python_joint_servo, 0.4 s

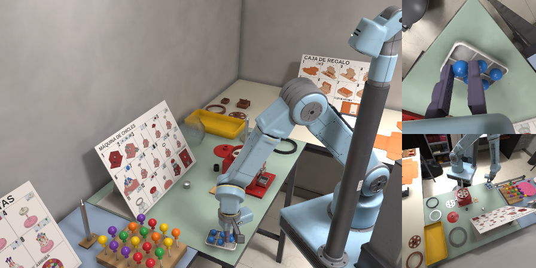R joints -90 38 -11 118 10 30 52, 126 439 49, -1 0 -100, -9 100 0, 20. Torso joints 510. Base. Camera -616 843 918, 80 -33 -50, -38 -92 0
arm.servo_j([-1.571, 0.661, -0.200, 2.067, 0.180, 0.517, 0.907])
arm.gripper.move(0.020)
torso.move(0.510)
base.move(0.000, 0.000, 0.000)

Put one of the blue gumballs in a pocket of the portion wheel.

arm.servo_j([-1.466, 0.579, -0.129, 2.091, 0.069, 0.577, 0.686])
arm.gripper.move(0.017)
